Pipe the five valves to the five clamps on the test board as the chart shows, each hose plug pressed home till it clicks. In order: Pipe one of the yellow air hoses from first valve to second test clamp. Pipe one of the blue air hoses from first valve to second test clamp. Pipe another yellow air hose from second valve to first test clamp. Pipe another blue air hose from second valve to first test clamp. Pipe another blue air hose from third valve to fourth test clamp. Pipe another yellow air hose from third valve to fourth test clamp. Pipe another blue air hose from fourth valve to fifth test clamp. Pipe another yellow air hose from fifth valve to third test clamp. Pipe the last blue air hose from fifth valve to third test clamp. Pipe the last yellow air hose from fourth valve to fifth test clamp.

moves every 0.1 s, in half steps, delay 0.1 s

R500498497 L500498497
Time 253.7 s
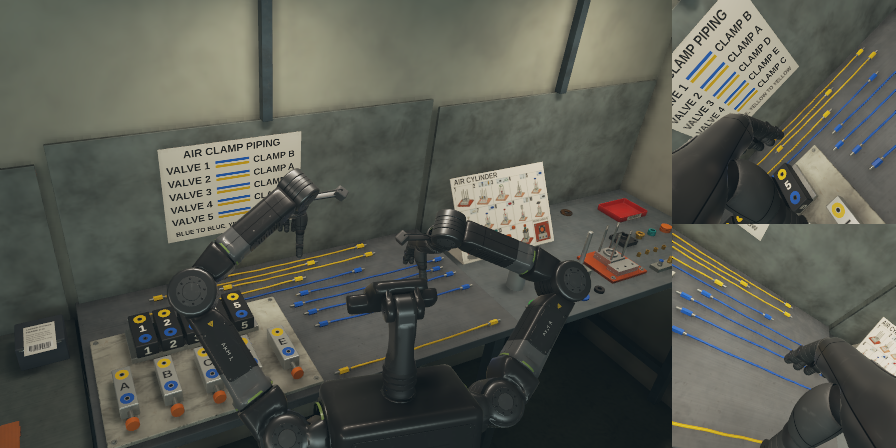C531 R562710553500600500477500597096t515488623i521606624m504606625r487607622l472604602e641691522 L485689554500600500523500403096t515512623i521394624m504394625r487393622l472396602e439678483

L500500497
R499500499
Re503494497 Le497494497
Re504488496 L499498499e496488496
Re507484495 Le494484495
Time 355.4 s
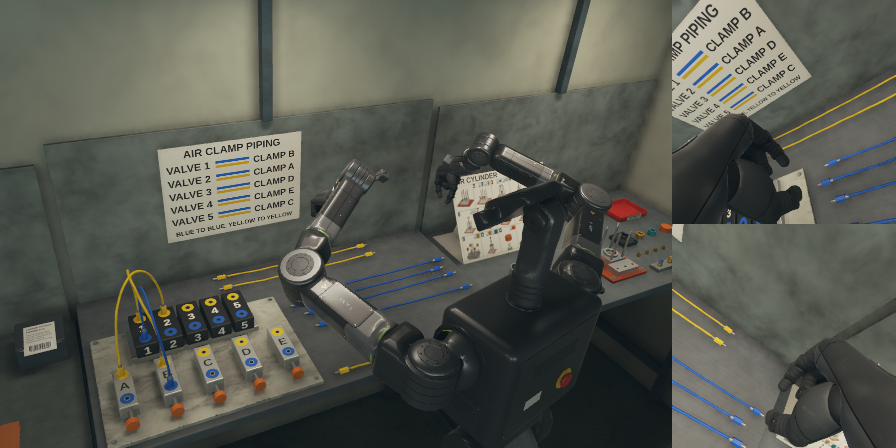C531 R593699634502600501454500589012t515528625i515567625m507543574r490541566l479539560e672671580 L507698586494600498558502419013t515472624i515433625m506457574r490460566l478461560e493675497

R527538479519502464500 L506536484480508531500
R529538480519504464500 L506538484479508529500
R526540480516502464500e492498503 L503538484479508529500
R526540480516502464500 L503538484479506532500
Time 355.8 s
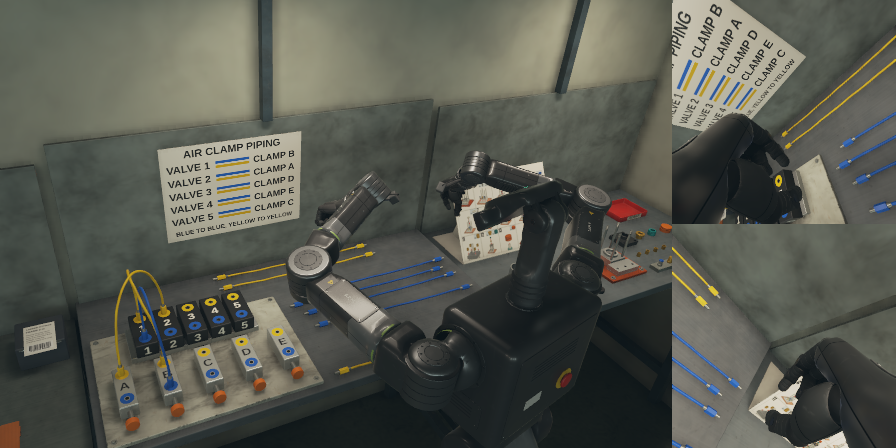C531 R600707631528595514456500590012t515528625i515567625m507543574r490541566l479539560e673672581 L507706582472595485553503415013t515472624i515433625m506457574r490460566l478461560e496676500

R526542480518502465500 L505544483479506532500
R527548481517502467500 L508552483478508531500e521508516
R529562480517502467500 L506566481479508532500e522518520
R531576480515502468500e484524509 L506580481482508532500e524528521
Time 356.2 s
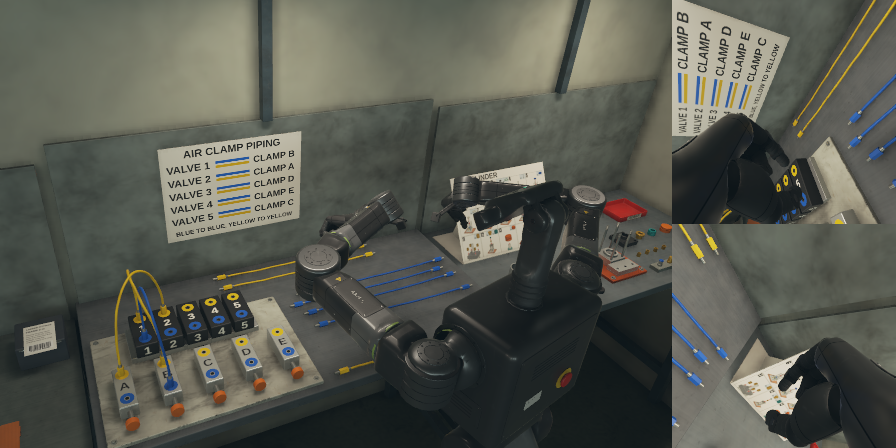C531 R607716628551583524457500590012t515528625i515567625m507543574r490541566l479539560e671673582 L507716579450583474548501413013t515472624i515433625m506457574r490460566l478461560e500677503

R530594481514502469500e481530510 L505598483483506528500e524544519
R527602484513502474500e477532511 L505602486487506523500e527550518
R526614483510502477500e472542513 L503614484488506522500e523574510
R523606486509502481500e471544509 L503608484491506519500e523592504
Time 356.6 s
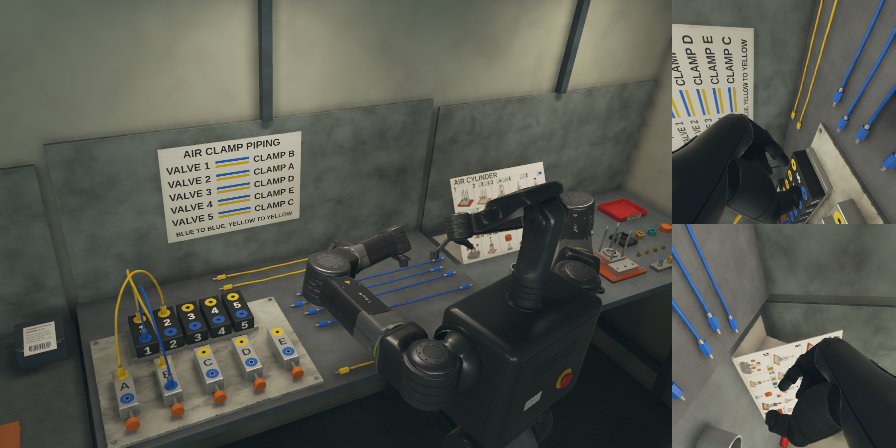C531 R614735625568567530459500591012t515528625i515567625m507543574r490541566l479539560e667679584 L508734576433567467544500410013t515472624i515433625m506457574r490460566l478461560e505685507

R521586489508502485500e475538507 L504586487492504515500e523586499
R515562489507500490500e479528505 L504562490495502512500e520566496
R508530491504500493500 L501532493497502506500e511538497
R503508494 Le504514498
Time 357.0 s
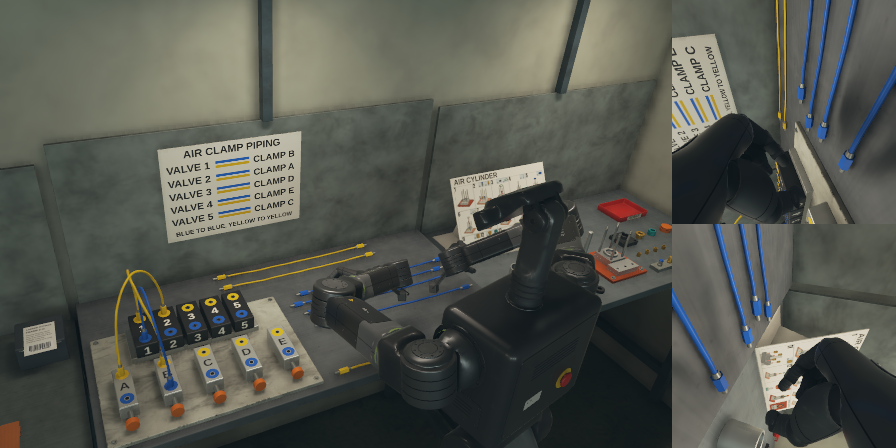C531 R618753623575557533460500591012t515528625i515567625m507543574r490541566l479539560e661687585 L508753574425557466541500409013t515472624i515433625m506457574r490460566l478461560e509701507

hold
hold
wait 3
R500498500
hold
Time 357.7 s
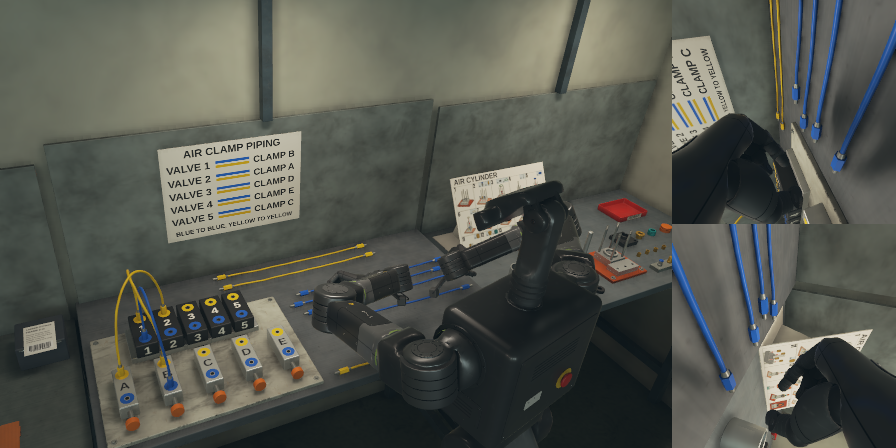C531 R618754623576556533460500592012t515528625i515567625m507543574r490541566l479539560e660688585 L508754574424556466541500409013t515472624i515433625m506457574r490460566l478461560e509703507

hold
R500496497
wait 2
R496520496501500501500 L498522496501498501500e510524498
R491544495 L497544497e515546495
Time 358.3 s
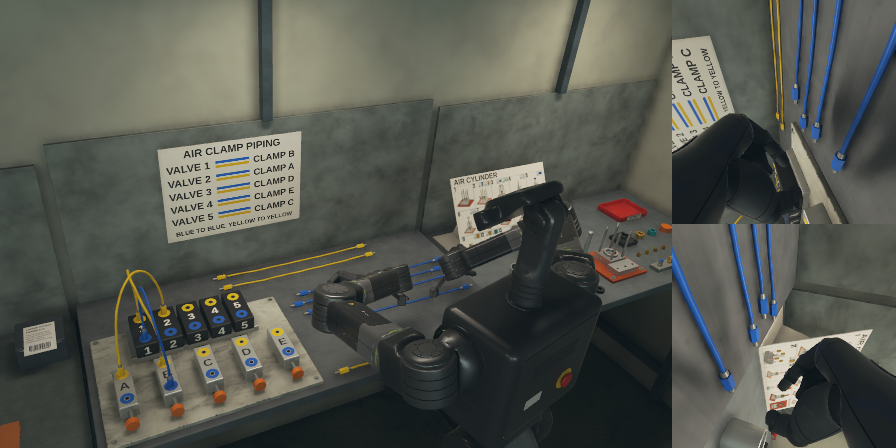C531 R618755623576556533460500592012t515528625i515567625m507543574r490541566l479539560e660688585 L508755574424556466541500409013t515472624i515433625m506457574r490460566l478461560e509703507

R490556496501500501500 L499558499501498501500e521558489
R491552498 L499554499e521554489
R496546496503500500500 L500546497503500500500e521546489
R498538496 L498538496e518540492
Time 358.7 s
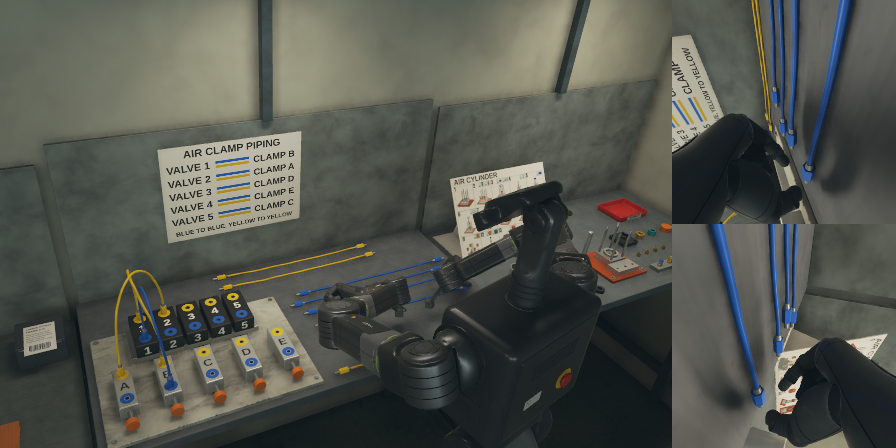C531 R617766623576556534460499592012t515528625i515567625m507543574r490541566l479539560e656693586 L508766574425556465542501409013t515472624i515433625m506457574r490460566l478461560e513713505

R500526497 L498528496501500501500e515532492
R500520497 L501520496e514524494
L500510497e508514497
L500508497t502496499i501505499
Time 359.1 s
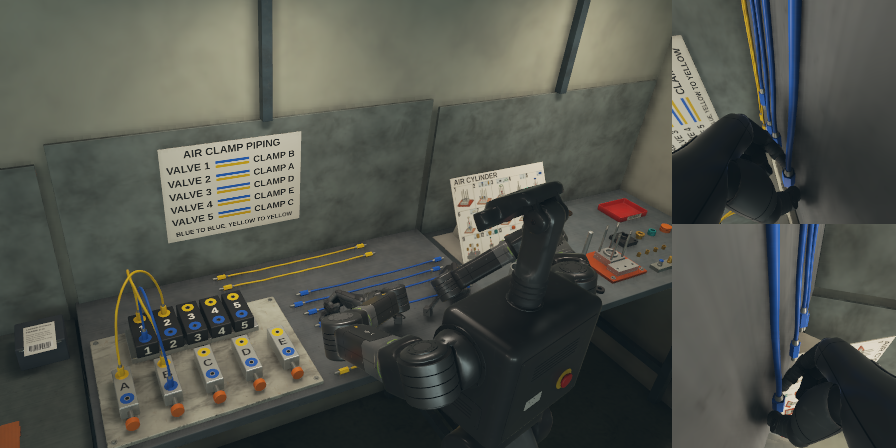C531 R616771623576555534460498592012t513528624i515567625m507543574r490541566l479539560e653696586 L508771574424556466542502409012t513472624i515433625m506457574r490460566l478461560e516720503

Rt503499500 Lt503488497i502513497m500500497r500500497l501499498
R501506499 Lt504481495i504520494
Rt504499500 Lt503483495i503521494m500500497r500500497l501499497
Rt503505500i501495500 L501506496t504480492i505526489m500500497r500500497
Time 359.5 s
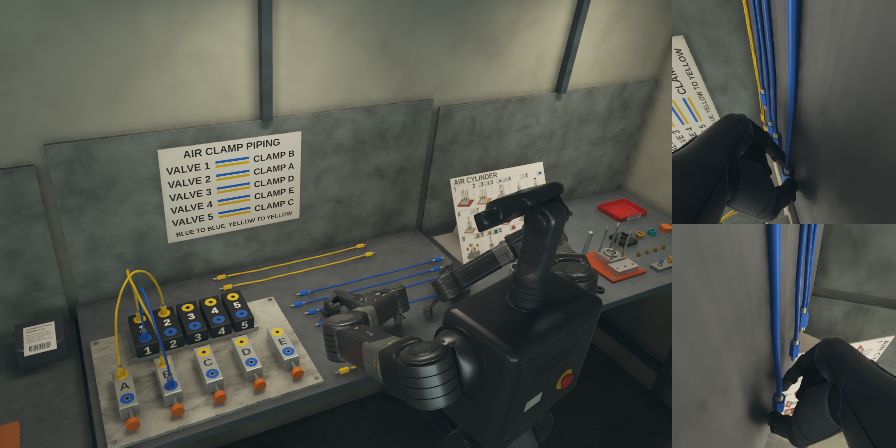C531 R616771623576555535460497592012t513527624i515567625m507543574r490541566l479539560e652697586 L508771574424555466542503409001t515463622i515437624m507457571r490460563l479460558e516721503

R500502497t502505500 Lt504478490i506528487m500500497l500500498
L501504496t504476490i506529487m500500497r500500497l500500498
Rt502505500i501493500 L501502496m500500497r500500497l500500498
R503502497t502505500 Lt504475489i506529487m500500497l500499498
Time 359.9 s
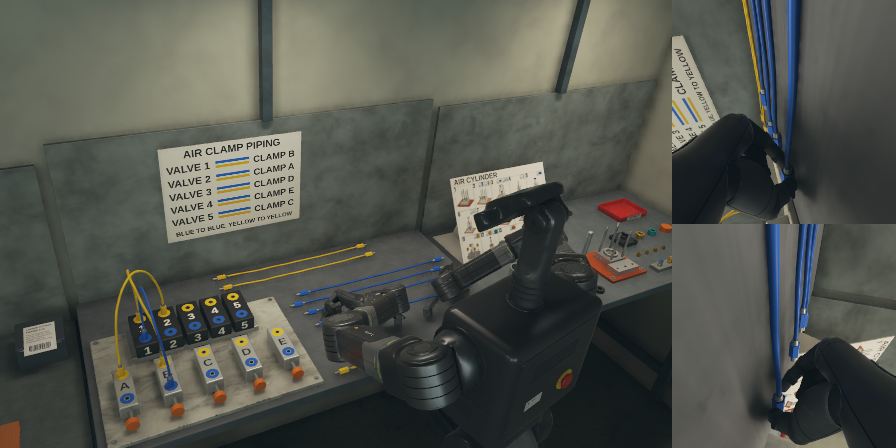C531 R616771623576555535460497592008t513531624i515565626m507543574r490541566l479539560e652697586 L508771574424555466542503409000t515462622i516439624m507457568r490460560l479460555e516721503

Ri501492499 Lt504474488m500500497r500499497l500499498
R504502496t501505500i501490499 Lm500500497l500499498
Rt501505500
R503500497t502506498i502490497 L500500494m500499499r500499499l500499498
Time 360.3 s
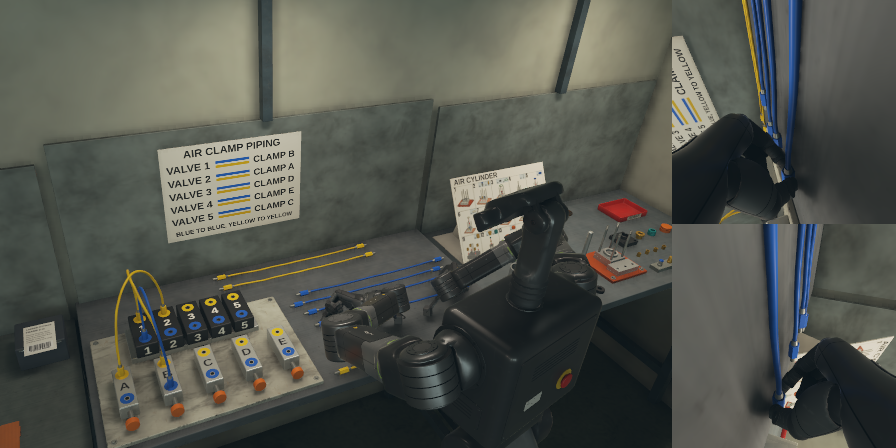C531 R616771623576555535460497592003t514535625i515563627m507543574r490541566l479539560e653696586 L508771574424556466542502409000t515462622i516439624m507457564r490459557l478459552e516721503

Rt503518493i504478491m500500498r500500497l500501498
R503502497t505529486i507468484m500500497l500500497 L500502497
Rt505533484i507466482r500500497l501500497 Lm500499499r500498499
Rm500500497r500500497l501500498
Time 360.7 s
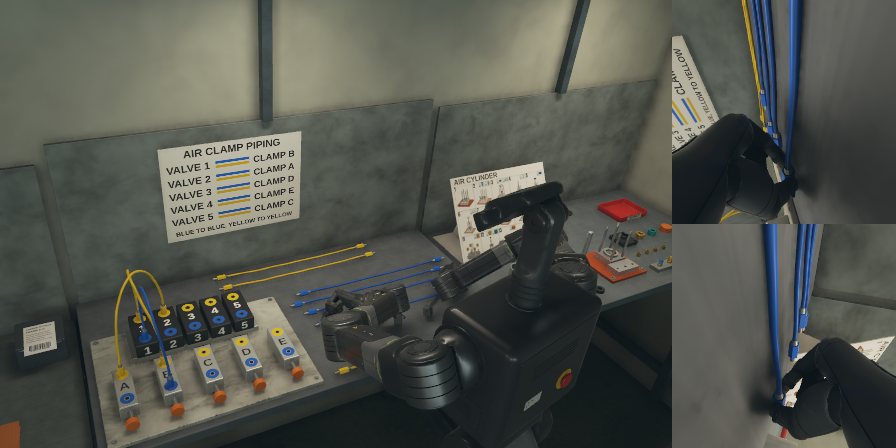C531 R616771623576555535460498592000t514537624i515560626m507543572r490541564l479539557e653696586 L508771574424556466542502409000t515462622i516439624m507456563r490458557l478458551e516721503

Rm500500497r500500497l501501498
Ri507467483m500500497r500500497l500500498
Rm500500497r500500497l500500498
hold
R501498496m500500497r500501497l500501498 L501498496
R501486496496500499500 L500486494497500497500
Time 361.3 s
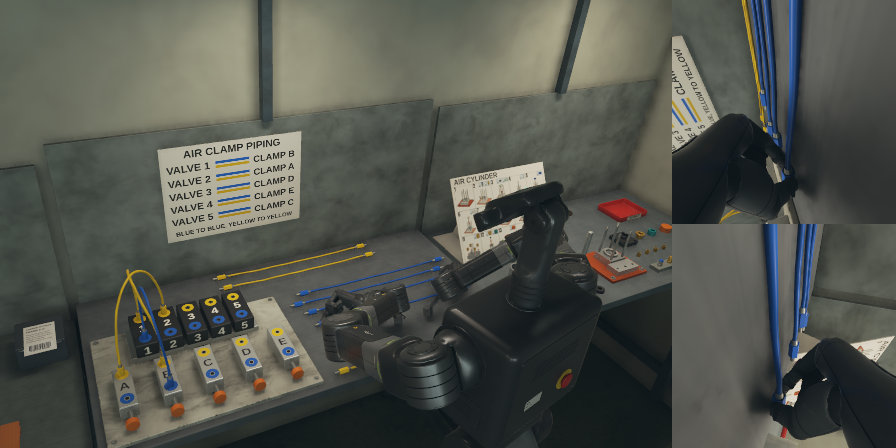C531 R616771623576555535460498592000t515537624i516560626m507544567r490540559l479540554e653696586 L508771574424556466542502409000t515462622i516439624m507455562r490457556l478458551e516721503

R498470496493500502500m500500497l500501498 L498470493497500495500
R491450498492498509500t503529486i506470485m500501498r499501498 L496450486502500489500t501480492i504522491
R484436497490496518500t500521491i504477490m500501498l500501498 L494436473509500481500t499488496i503514496m500499499r499499499
R476422497487494526500t499515495i503483494m500501498 L491424462513498474500t498489496i502513496
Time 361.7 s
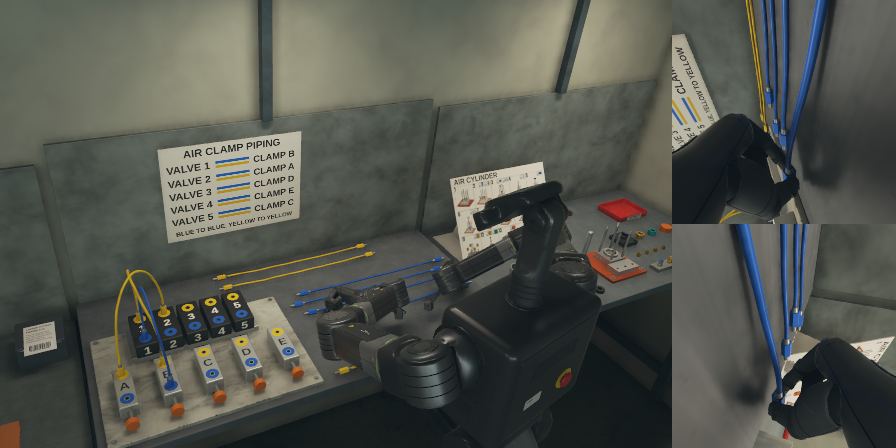C531 R616766623574559533459501591000t516537624i516559626m507544564r490541557l479541552e656693586 L508766573426558466542500409000t517463623i516440624m507455562r490457556l478458551e512718502

R469416496485494532500r500501499l500501499e549454490 L489416455515498468500t499485494i503516494e428474457
R463414494483494533500t501515495 L486414453515498465500t500481492i503519492m500500501e431474451
R460418488482494532500t502516494i501484494 L486418450515498465500t501478490i504522490r500501500e439480448
R455420484482492532500 L486420450517498467500t501475488i504525488e446484446
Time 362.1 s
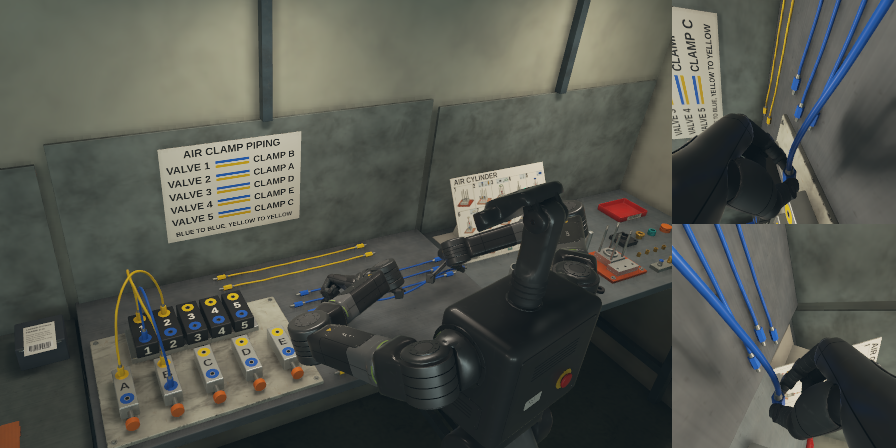C531 R609751622559576529455501589002t514535624i516559626m507545562r490542556l478542550e666684584 L506751565441576472542500409001t516463623i516440625m507454562r489456555l478458551e497714493

R454426483482492532500 L486426450515498468500t502472486i504528486
R451428480482492532500 L486430450515498468500t502473487
R448432477480494531500 L486434450515498465500t503472487i504529486
R446436476480494531500 L484436448515498465500
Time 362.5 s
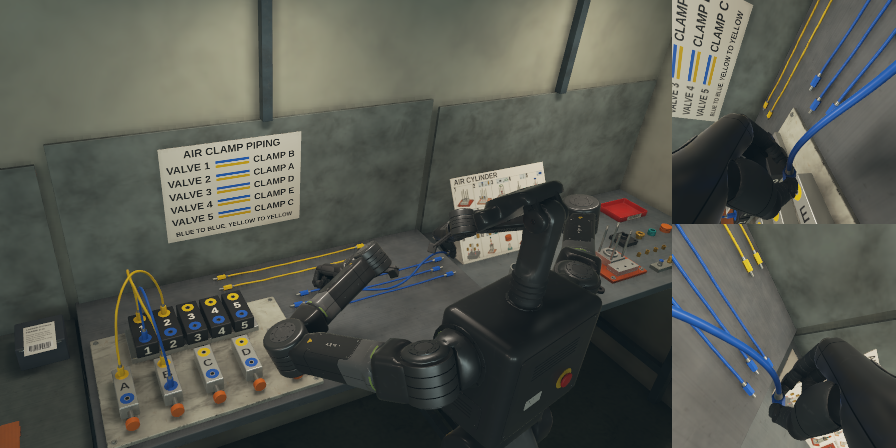C531 R598736619538590521450501587001t515536624i516559626m507545562r490543556l478542550e671679582 L504736555461590482543500410000t515463623i517440625m507454563r490457556l478458551e486711481

R443442473480494531500 L483440450517498467500
R442444469480492531500 L485444451517498467500
R440446465479492532500 L485448451517498467500
R440450465479494532500 L483452453515500468500t502475489i505527488
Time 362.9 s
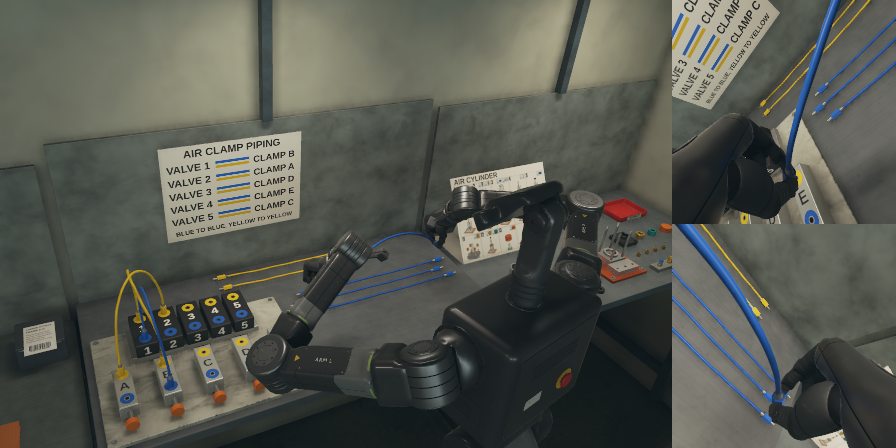C531 R586724613516598509445501584001t515536624i516559626m507545562r490543556l478542550e671677582 L502724546485599493544500410000t515463623i516440625m507454563r490457556l478458551e480711469

R438454464479494529500 L483456453515500468500t502473488i505528487e479500436
R437460462479492529500e486488504 L482460454517498467500t502474488i505527488
R435462458479492529500e485490505 L480464453517498467500t501482493i503519493m500500499r500499500
R435466455479494529500t501518493i503482493 L482468454517500467500t500487495i502514495
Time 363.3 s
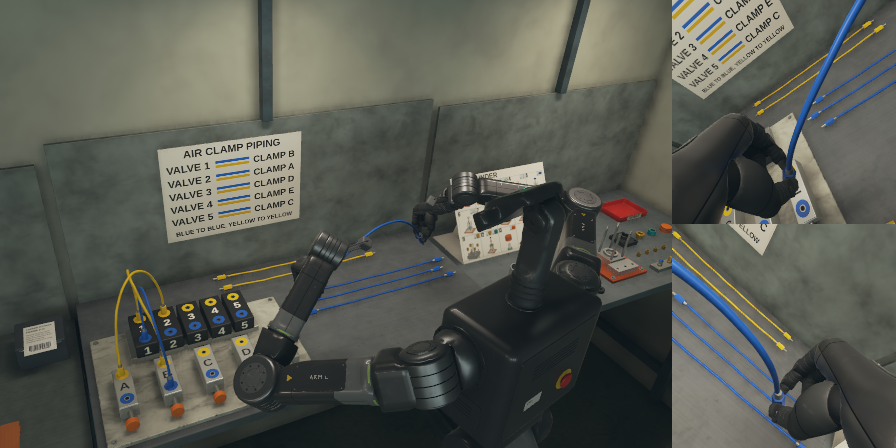C531 R572715606493600494441501581001t515536624i516559626m507545562r490543556l478542550e668675583 L499715537508600504545500410000t515463623i516440625m507454563r490457556l478458551e475712456

R432470453476492530500t501516494i503484494 L482470454517500467500t500488496i502513496
R432476453476492530500 L481478456517498467500t500488496
R431478451476492530500 L479480457517498467500m500500501
R432486450475494528500t501517494 L479486457517498467500
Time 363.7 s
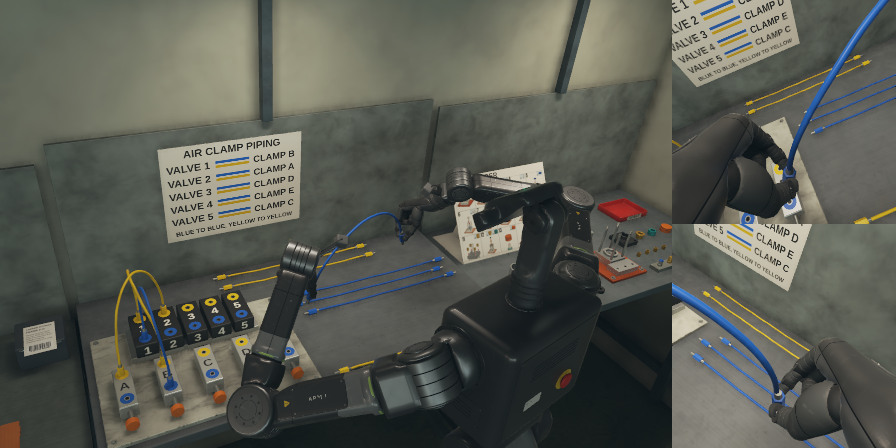C531 R557708596474594477436501577001t515536624i516559626m507545562r490543556l478542550e664676584 L496709528532593516545500411002t515463623i515440625m507454562r490456556l478458551e475715441

R433490448475494528500 L479488460518500468500
R445492456479494524500t501518494i503483494e478514507 L484492467516500474500
R460494467487496518500e480506504 L487494475510500482500
R481496483493498510500t501517494i502484494 L494498486504500490500
